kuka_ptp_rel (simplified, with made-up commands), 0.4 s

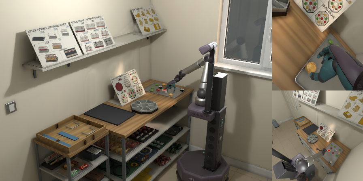R joints 78 27 62 117 -2 19 -38, 481 -116 69, 0 1 -100, 97 25 0, 34, tips 15 13 124, 15 81 126, 6 43 75, -10 40 66, -21 39 60. Torso joints 609. Base. Camera -1119 2803 1406, 53 -76 -37, -82 -57 0

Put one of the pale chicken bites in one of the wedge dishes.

PTP_REL {A1 -0.13, A2 0.71, A3 -0.56, A4 0.13, A5 -0.41, A6 -0.56, A7 -0.32}
GRIP(34.7)
